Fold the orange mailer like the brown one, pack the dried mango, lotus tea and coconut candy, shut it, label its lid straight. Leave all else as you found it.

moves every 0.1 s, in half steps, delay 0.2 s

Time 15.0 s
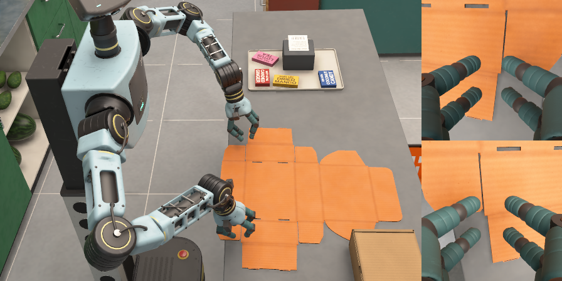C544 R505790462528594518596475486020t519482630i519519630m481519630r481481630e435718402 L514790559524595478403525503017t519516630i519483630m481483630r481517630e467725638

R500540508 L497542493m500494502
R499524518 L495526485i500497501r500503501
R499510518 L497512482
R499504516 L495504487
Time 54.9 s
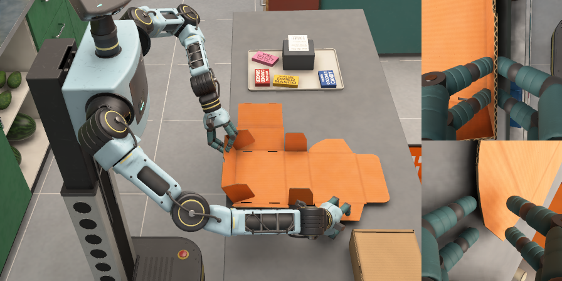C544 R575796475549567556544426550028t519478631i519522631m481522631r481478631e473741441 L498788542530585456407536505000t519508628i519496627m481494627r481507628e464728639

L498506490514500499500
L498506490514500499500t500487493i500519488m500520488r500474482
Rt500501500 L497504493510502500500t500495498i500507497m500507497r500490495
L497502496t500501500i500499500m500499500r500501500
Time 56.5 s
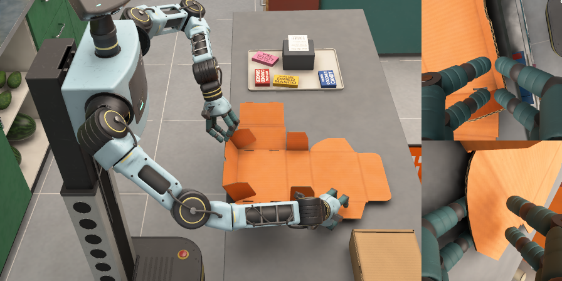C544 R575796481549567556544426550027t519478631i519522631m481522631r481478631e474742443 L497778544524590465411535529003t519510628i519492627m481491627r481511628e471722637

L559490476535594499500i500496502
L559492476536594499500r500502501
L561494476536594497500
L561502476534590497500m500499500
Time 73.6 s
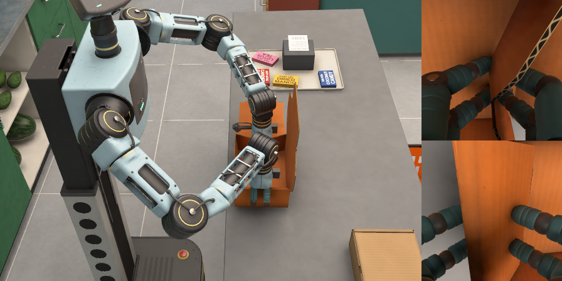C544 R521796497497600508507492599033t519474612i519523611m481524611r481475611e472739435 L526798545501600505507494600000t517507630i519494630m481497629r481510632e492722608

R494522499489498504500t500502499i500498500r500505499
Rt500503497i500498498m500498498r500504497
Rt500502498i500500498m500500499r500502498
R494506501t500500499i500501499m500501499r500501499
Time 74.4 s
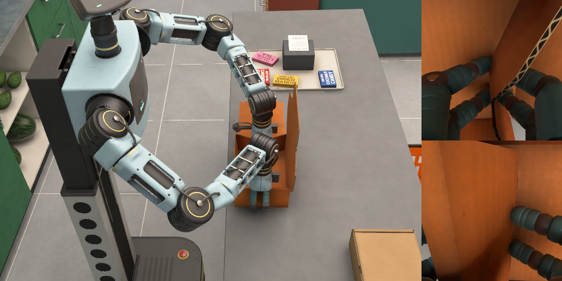C544 R520802496494600495507506600031t519475610i519523609m481523610r481476610e474740440 L526798545501600505507495600000t517507630i519494630m481497629r481510632e492722608

Rt500504499i500495498m500495499r500506497
R495504497t500508497i500489495m500489495r500512494
Rt500507497i500491496m500490496r500511495
R495504497t500509495i500490495m500489494r500513493
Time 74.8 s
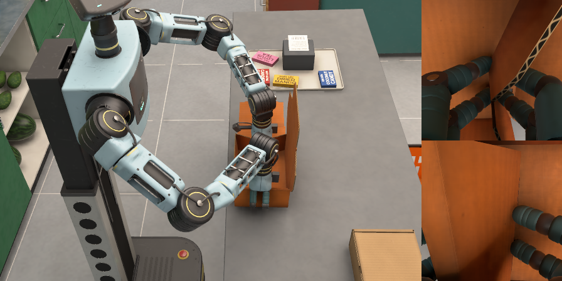C544 R520802496494600495507505600033t519475610i519524610m481524610r481475610e474740440 L526798545501600505507495600000t517507630i519494630m481497629r481510632e492722608

R495502497504500501500t500508495i500491496m500491495r500513493
R495500497508500500500i500491496m500491495
R495500497513500502500t500507496m500491495r500512493
R495500497515498501500i500492496m500491495r500511493
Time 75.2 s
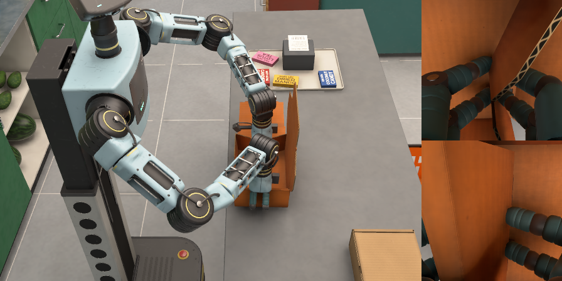C544 R520802495493600495507505600021t519480608i519517607m481518608r481480609e474740440 L526798546501600505507494600000t517507630i519494629m481497629r481510632e492722608

R497500496515498501500t500506497i500492496m500492495r500511493
R497500496516498499500i500492495m500492494
R495498497516500499500t500505497r500510493 Li500535472m500531475r500460470
R497498496516500499500i500492494m500492494r500511493
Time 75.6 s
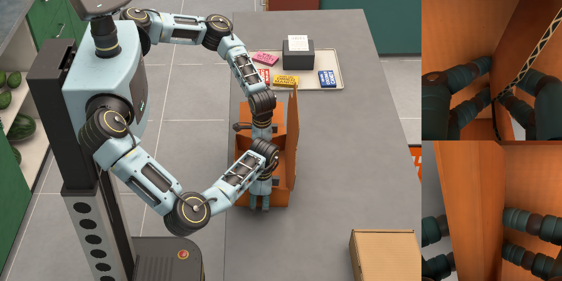C544 R520802494494600502507498600015t519483607i519514607m481515607r481483607e472741437 L526798545501600505507495600000t517507630i519494629m481497629r481510632e492722608

R497498496516500499500i500491494 L498500498
R497500496516500499500t500504497i500491493m500492494r500510493
R498498498514500499500t500504496r500510493
Ri500492493
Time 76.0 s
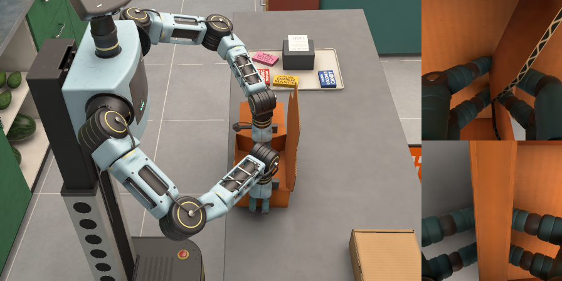C544 R520802494494599510507491599012t519485606i519513607m481513606r481485606e469741434 L526797545501600505507495600000t517507630i519494629m481497629r481510632e492722608

Rt500509495i500488493m500489494r500514493
hold
R498502500492498502500t500509495i500488493m500490494r500514493
R496504501480498502500i500487491m500489492r500514491
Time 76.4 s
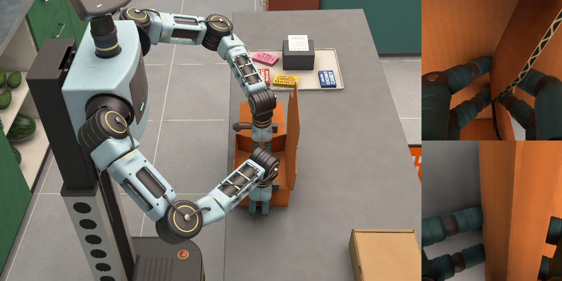C544 R520802494495598517508484598005t519488606i519509605m481509604r481489604e468741432 L526797545501600505507495600000t517507630i519494629m481497629r481510632e492722608

R498508500470498502500t500508494i500487489m500488491r500514490
R498508500464498503500
R498514500470498502500
R498526498478498502500
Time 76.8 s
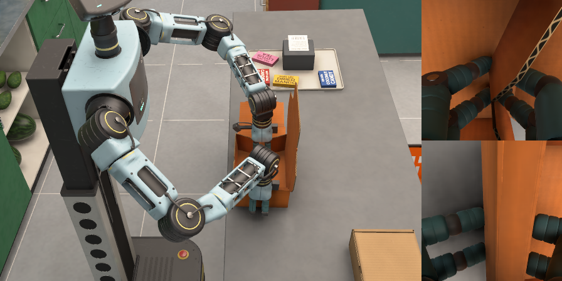C544 R519803493494599509508491599003t519489606i519509606m481509606r481489606e469741434 L526797545501600505507494600000t517507630i519494629m481497629r481510632e492722608

R496530499r500514489
Ri500487489m500488490
Rt500504497i500493495m500494495r500507495 Li500536471
Rt500499500i500501500m500501500r500499500
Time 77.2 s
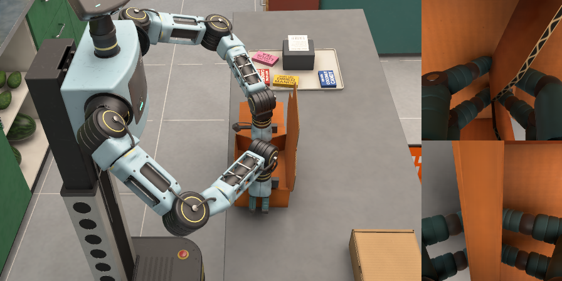C544 R520803493495600498508502600003t519489606i519509606m481509606r481490606e472741437 L526798546502600505507494600000t517507630i519494629m481497629r481510632e492722608

Rt500497500i500502500m500502500r500497500
Rt500496500i500504500m500504500r500496500
Rt500496500
hold
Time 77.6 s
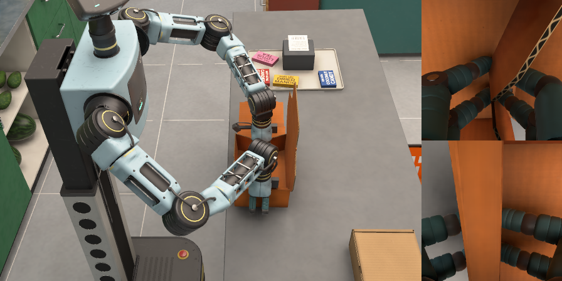C544 R520803493495600498508503600005t519488606i519510606m481510606r481489605e472741438 L526798546501600505506495600000t517507630i519494629m481497629r481510632e492722608

Rt500499501i500503501m500503501r500498501
Rt500499501i500504502m500503502r500498502
R494524501t500499502m500504503r500497503
R494520501i500503502
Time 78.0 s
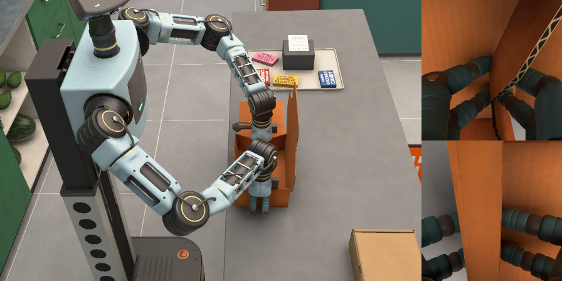C544 R520804493495600497507503600014t519484607i519514606m481514606r481485606e472741438 L526798546501600505507495600000t517507630i519494629m481497629r481510632e492722608

R494518501t500499502
Rt500499501r500499501
hold
R496518501
hold
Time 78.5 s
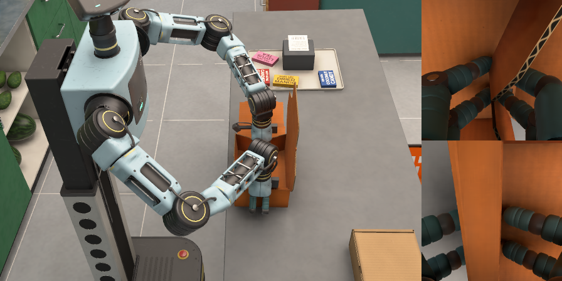C544 R520803493495600497507503600019t519482609i519517609m481517609r481482609e472741438 L526798546501600505507494600000t517507630i519494629m481497629r481510632e492722608

hold
hold
hold
hold
hold
hold
hold
hold
Li500536469r500460471
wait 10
Lt501480489i500529479m500525483r500468481
Lt500493497i500511494m500509495r500488495
Lt500501500i500499500m500499500r500501500
Lt500503500i500497500m500497500r500503500
Lt500505500i500495500m500495500r500504500
Lt501508500i500491501m500489501r500506499
Lt501508500m500489501r500505498
Lt501505501i500495501r500502499
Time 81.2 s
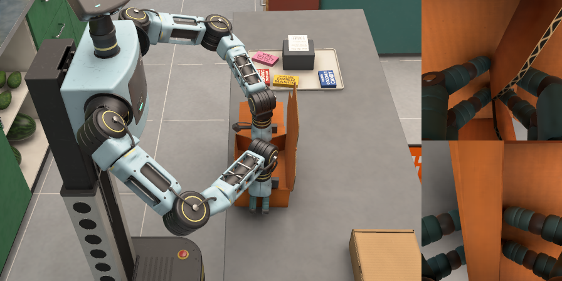C544 R520803493495600497507503600019t519482609i519517609m481517609r481482609e472741438 L526797545501600505507495600004t517511630i519491630m481494629r481514632e492722608

Lm500496501
hold
L500494502t500497499i500505499m500505499r500494498
L501458514t500493498i500510497m500510497r500489496e503474516
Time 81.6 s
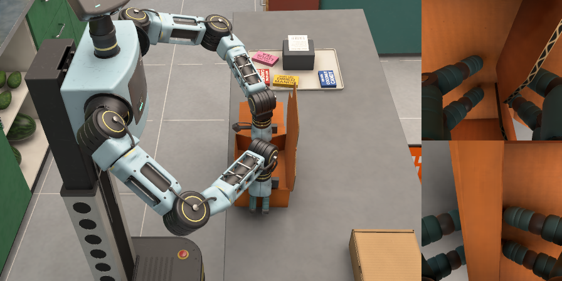C544 R520803493495600497507504600019t519482609i519517609m481517609r481482609e472741438 L526797545501600505507495600018t518518631i519484631m481483630r481518631e492722608

L501418526496500501500r500489496
L498390541482500501500t500496499i500504499m500504499r500495499
L495384556465500501500t501500500i500498500m500499500r500501500
L495400578447498500500i500499501m500499501r500501501
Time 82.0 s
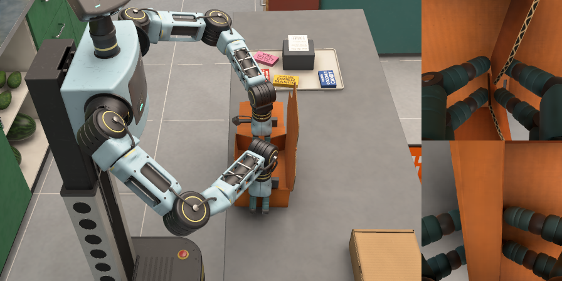C544 R520804493495600497507503600019t519482609i519517609m481517609r481482609e472741438 L526790547501600504507496600004t518512630i519492628m481491628r481509628e492719610

L495424603437498500500t500505501i500491502m500492502r500508502
L502452624435498500500r500507502
L506472635437498500500m500494502
L509484641441498499500t500501501i500497501
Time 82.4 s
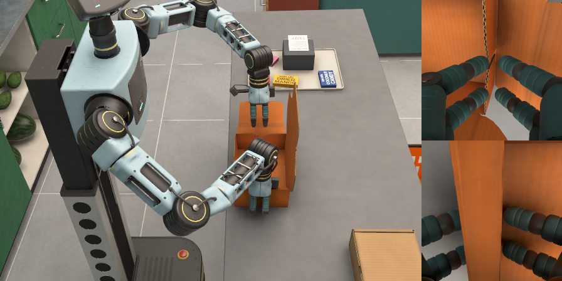C544 R520803493495600497507504600019t519482609i519517609m481517609r481482609e472741438 L525774559501597475506524597011t519515630i519488630m481487630r481513630e481713630

L511490640443498499500
L511490642443498499500
L512490634447498498500
L508492596461498497500
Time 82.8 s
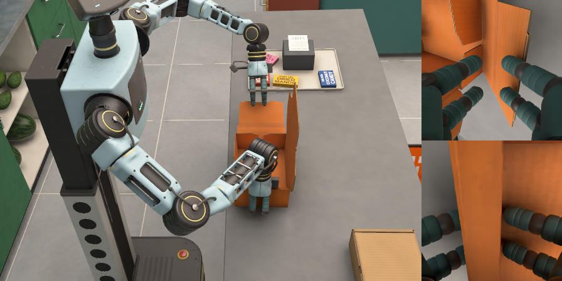C544 R520803493495600497507503600019t519482609i519517609m481517609r481482609e472741438 L526771579501585448505552585018t519517631i519483631m481483631r481517631e461711646

hold
hold
hold
L500500500
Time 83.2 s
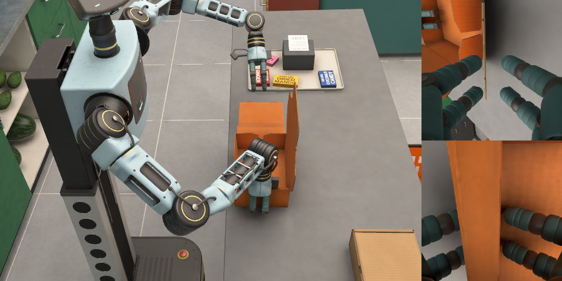C544 R520803493495600497507503600019t519482609i519517609m481517609r481482609e472741438 L527769596502569428505572569018t519517631i519483631m481483631r481517631e454711649

hold
Lt500503501i500498501m500498501r500503501
Lt500514504i500486504m500486504r500514504
Lt500532504i500468504m500468504r500532504
Lt500539500i500458500m500458500r500541501
Lt500534496i500463496m500463496r500537497
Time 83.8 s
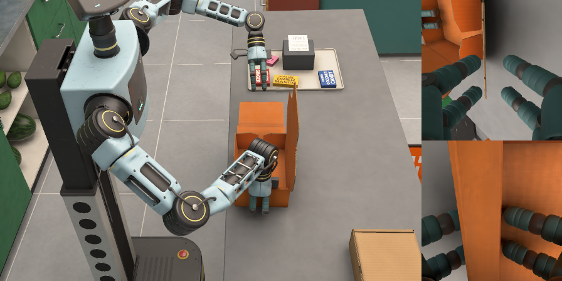C544 R520803493495600497507503600019t519482609i519517609m481517609r481482609e472741438 L527769596502569428505572569025t519521633i519480632m481480633r481520632e454711649

Lt500521495
Li500489497
hold
Lt500501500
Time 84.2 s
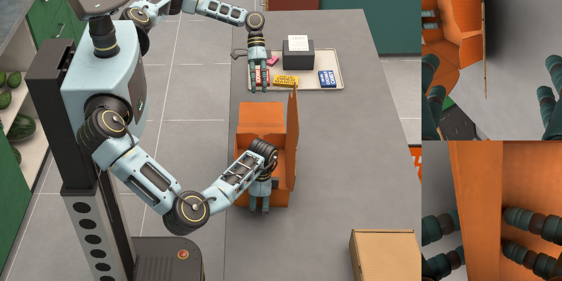C544 R520803493495600497507503600019t519482609i519517609m481517609r481482609e472741438 L527769596502569428505572569108t519563632i519438632m481438633r481562633e454711649

L502506500496500501500t500488500i500512500m500511500r500489499e504494499
L500514502490500502500i500512500e507502497
L501522504484500501500t500489500i500511500m500511500r500490500
L501528506482500501500t500489499i500510499m500510499r500490499
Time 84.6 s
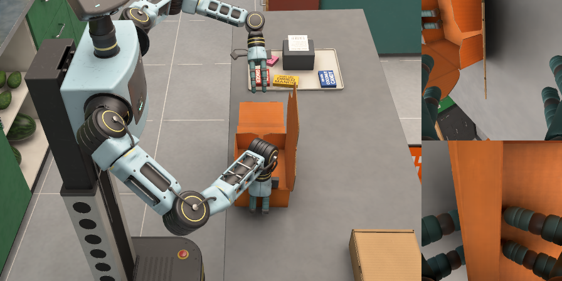C544 R520803493495600497507503600019t519482609i519517609m481517609r481482609e472741438 L527770596502569427505572569104t519560632i519440632m481439632r481561632e454711649

L503530506482500501500t500488497i500511499m500510499r500489499
L503532506484500501500t500488493i500511496m500511496r500489497
L500534502486500501500t500483484i500512488m500512489r500488489
L500534502490498500500t500486485i500517483m500517483r500483483
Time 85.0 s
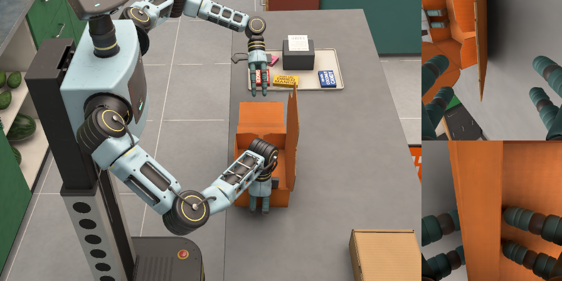C544 R520803493495600497507503600019t519482609i519517609m481517609r481482609e472741438 L528773597502562421504578562080t519547630i519451631m481451631r481550631e456713648

L500534500492498502500t500495499i500510499m500511499r500489499
L500534500t500501499i500503495m500503495r500497495
L500532498496500501500t500498497i500503494m500503494r500497494
L500532498t500497494i500500494m500500494r500500494
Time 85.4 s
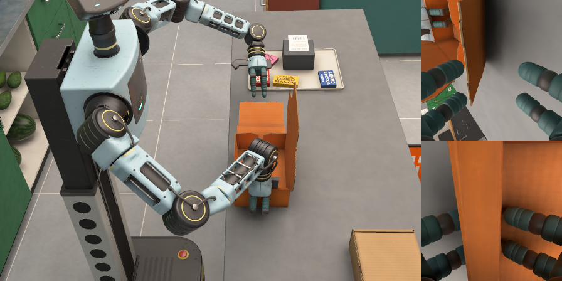C544 R520803493495600497507503600019t519482609i519517609m481517609r481482609e472741438 L528779597501556417504583556047t518531619i519468621m481468622r481532622e457716647

L501532496498500500500i500503494m500503494r500497494
L501532496498500500500t500495498i500507498m500507498r500493498
L501532494498500500500t500489494i500517493m500517493r500483493
L500532492498500500500t500501499i500500498m500500498r500499498
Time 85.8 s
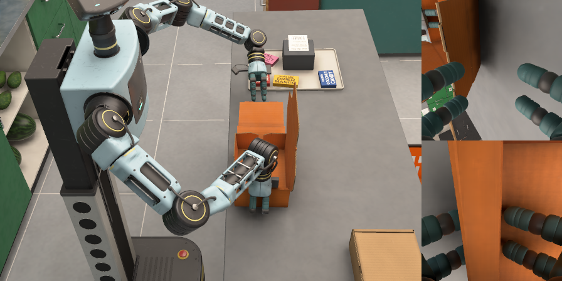C544 R520803493495600497507503600019t519482609i519517609m481517609r481482609e472741438 L528784597501554416503584554043t519529614i519470615m481470615r481531615e459720645

L499528486m500496499r500504499
L498522480
L497506464i500496501
L496480440504500499500t500501501e498484509
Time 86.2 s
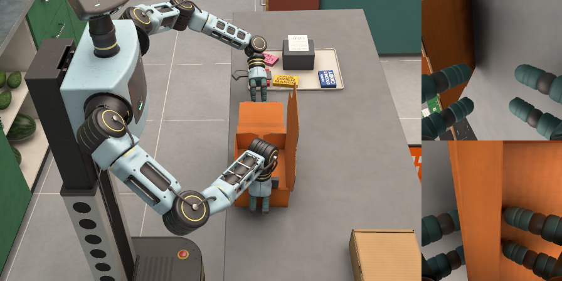C544 R520803493495600497507503600019t519482609i519517609m481517609r481482609e472741438 L528789595501553415503585553038t519528612i519474612m481474612r481526613e461723643

L497458419506500499500e494472513
L494444405508500498500e496470513
L493446400510500498500e502474508
L492454396512500500500
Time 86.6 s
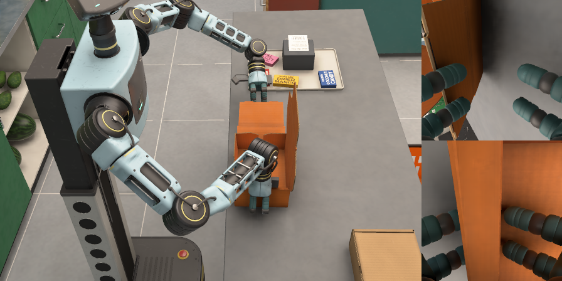C544 R520803493495600497507503600019t519482609i519517609m481517609r481482609e472741438 L527786585501555417504583555041t519529613i519471613m481472613r481528613e460721644

L494464393518500499500
L493474389522500500500
L494484397526500497500
L495498413524500497500
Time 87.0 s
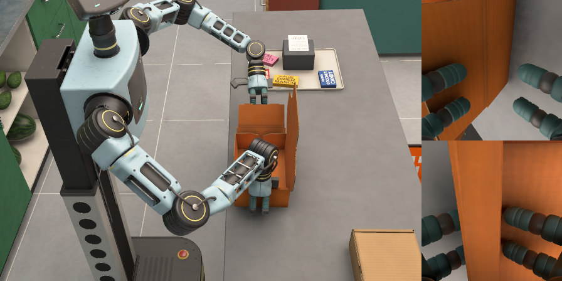C544 R520803493495600497507503600019t519482609i519517609m481517609r481482609e472741438 L526779568502562422504578562041t519529613i519471613m481472613r481529613e462718644

L495512432526500499500
L495526444532500498500
L497532454540500498500i500499501e556486461
L497536462546500497500
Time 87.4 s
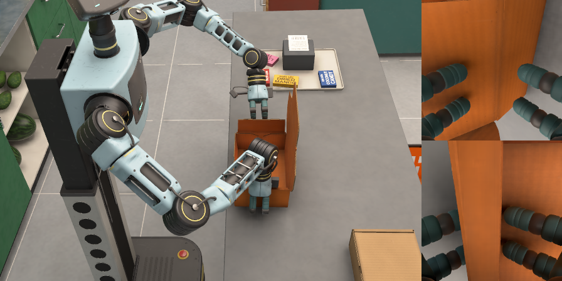C544 R520803493495600497507504600019t519482609i519517609m481517609r481482609e472741438 L525779554502573432505568573041t519529613i519472612m481472613r481529613e468717641

L499536472548500497500i500498502
L499534484549500499500
L500532492549502501500i500497502
L502534498550502505500i500497502
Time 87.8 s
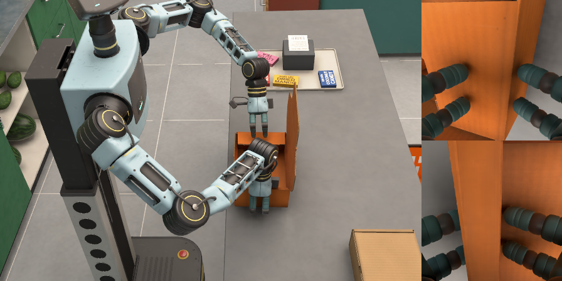C544 R520803493495600497507503600019t519482609i519517609m481517609r481482609e472740438 L524785548503587452506548587040t519529613i519473612m481472613r481529613e477715634

L500536500548502507500t500498499i500503499m500504499r500496499
L500540502545502512500t500496499i500506498m500506498r500494498
L499546504539502513500
L497550505534502510500m500503499
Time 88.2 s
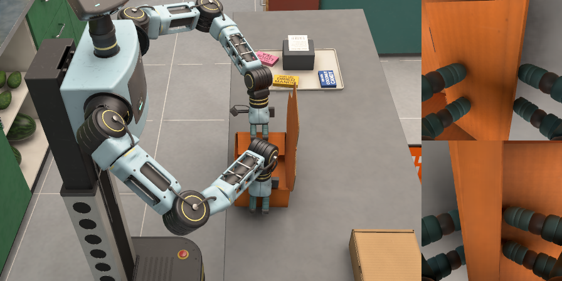C544 R520803493495600497507504600019t519482609i519517609m481517609r481482609e472740438 L524790548500597476506524597040t519528613i519472613m481473612r481528612e486714625

L493554503532502508500e529508439
L493554503532502506500t500498499e525512440
L493546503527500505500i500501499m500502500r500496499
L494530503t500498499i500502499
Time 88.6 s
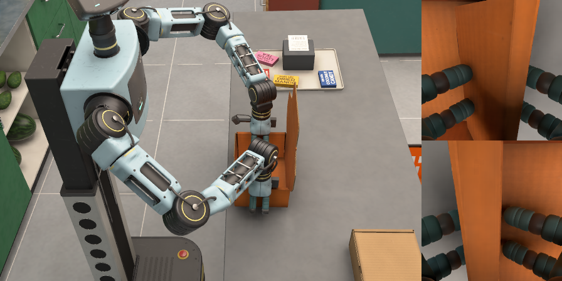C544 R520803493495600497507504600019t519482609i519517609m481517609r481482609e472741438 L524798549495600496507504600033t519526612i519477611m481476610r481525611e491715615

Lt500497497i500503497m500503498r500495497
Li500502498m500501499r500497498
Lt500499499i500500499m500499500r500498499
Li500499500r500500499
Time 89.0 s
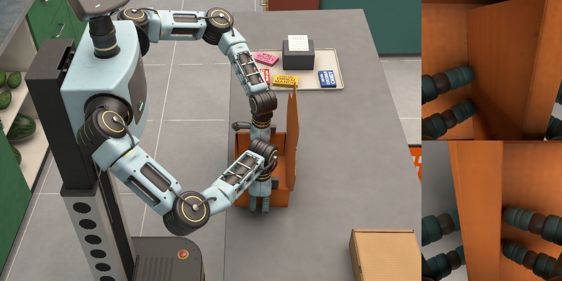C544 R520803493495600497507504600019t519482609i519517609m481517609r481482609e472741438 L524802550494600505506495600030t519524610i519478609m481478609r481524610e493716608

Li500500499r500498499
L496506501t500494497i500508496m500507497r500491496
L497506505t500493496i500509495m500509496r500489495
Lt500491495i500511494m500512494r500487493
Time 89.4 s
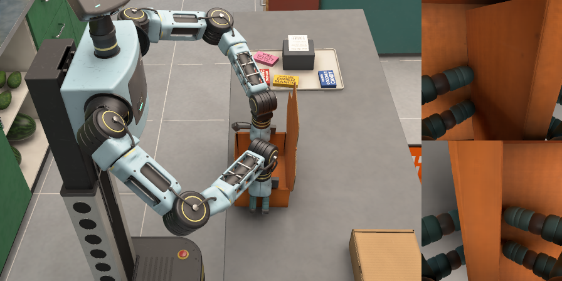C544 R520803493495600497507503600019t519482609i519517609m481517609r481482609e472741438 L523802550494600506506495600030t519524610i519478609m481477609r481524610e493717608

L499502504t500492496i500509495r500488494
L498502502496500503500t500492496i500509495m500509495r500488494
L499500504490500502500i500509495m500509495
L498500502486500503500i500508494r500489494
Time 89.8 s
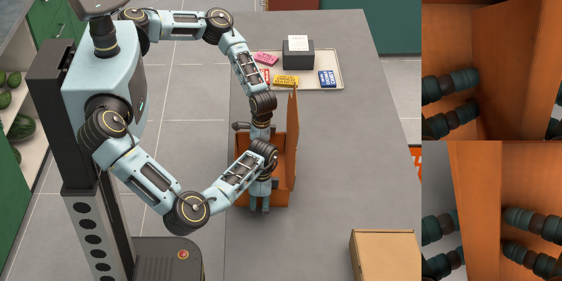C544 R520803493495600497507503600019t519482609i519517609m481517609r481482609e472741438 L523802551494600505506495600020t519520608i519484606m481483608r481520608e493717609

L498500502484502503500t500494497i500508494m500508495
L498498502484502503500
L498498502484500503500t500495497i500507494r500491494
L499498504484500501500i500508493m500507495r500490494
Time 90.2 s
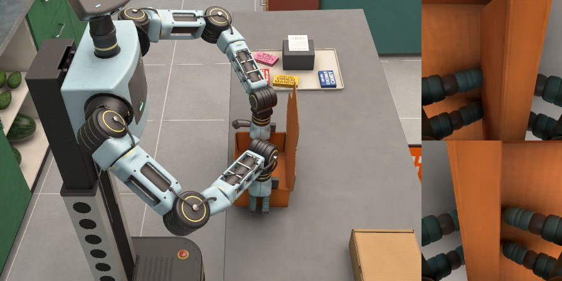C544 R520803493495600497507503600019t519482609i519517609m481517609r481482609e472741438 L523803551493600499507502600013t519517607i519487605m481486606r481516607e492717612

L499500504484500501500
L499500504484500501500t500495496i500509492r500490494
L500500502484500503500m500507494
Lm500506495
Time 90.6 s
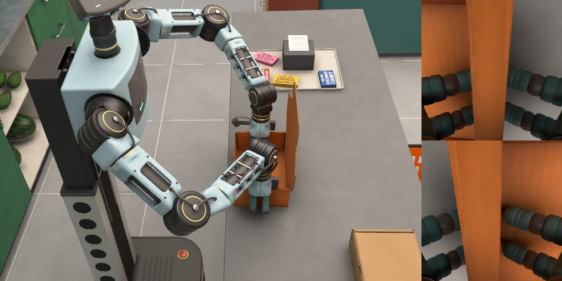C544 R520803493495600497507504600019t519482609i519517609m481517609r481482609e472741438 L523803552493599490506510599010t519515606i519489604m481488606r481514606e490718616

L500498500t500491496i500512492m500512492r500487494
Lr500487494
L500498500502502500500i500512492m500512491r500486494
L500502500512502500500i500512490m500512488r500486492
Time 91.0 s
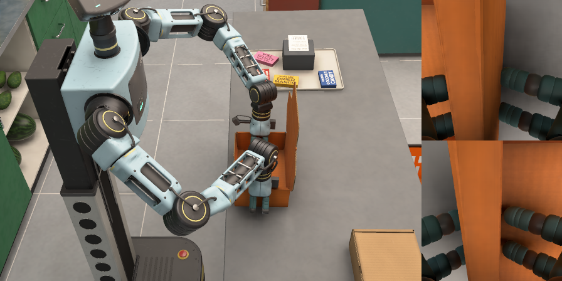C544 R520803493495600497507504600019t519482609i519517609m481517609r481482609e472741438 L523803552492598484506516599004t519512606i519492604m481492604r481512605e488719618

L498506500522502500500t500492495i500513489m500513487
L498508500532500498500m500513486
L498512502534500497500
L500522502526500499500
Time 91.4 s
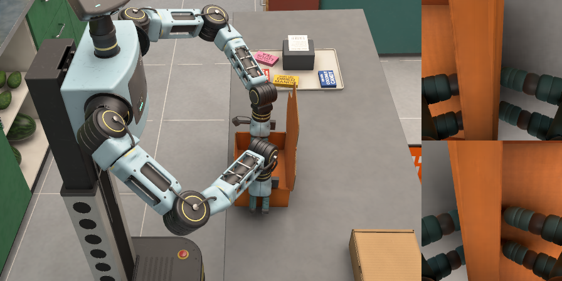C544 R520803493495600497507504600019t519482609i519517609m481517609r481482609e472741438 L523803552492599492506509599003t519512607i519492604m481492605r481511607e489718617

L498532502t500492495i500511491
L498534502t500491492i500511492m500511491r500485487
L498532502t500493494i500508495m500508494r500488491
Lt500498499i500503499m500503499r500496498
